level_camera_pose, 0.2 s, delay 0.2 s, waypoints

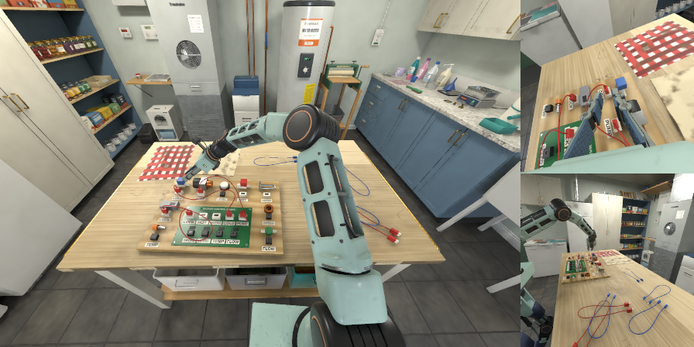R -321 531 565, -74 67 6, 9 2 100, 23. Base. Camera 676, 0 68 74, 100 0 0
R420633391426567506509502600023 B500500500

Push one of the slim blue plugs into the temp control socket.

R448629398435575512526508596023
